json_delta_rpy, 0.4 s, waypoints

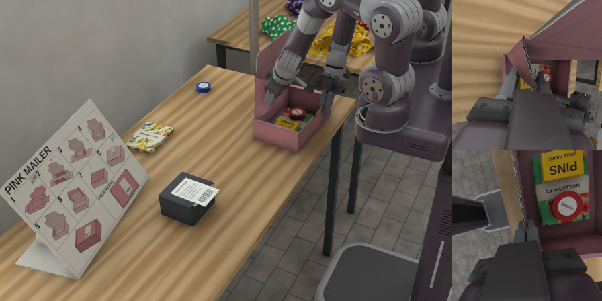R 323 -133 48, 3 41 -91, 100 -6 1, 7. L 443 14 159, 41 -32 -85, -21 -94 26, 41. Base. Camera -195 1378 1076, 42 -68 -60, -87 -49 -5

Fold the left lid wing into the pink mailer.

{"right": {"position": {"x": -1.0, "y": 0.2, "z": -1.8}, "rotation": {"roll": -0.1, "pitch": 0.1, "yaw": 0.6}, "grip": 0.00}, "left": {"position": {"x": 25.4, "y": -28.5, "z": -0.4}, "rotation": {"roll": 2.0, "pitch": -0.5, "yaw": -5.0}, "grip": 0.43}, "base": {"forward": 0.0, "left": 0.1, "turn_left": 0.0}}
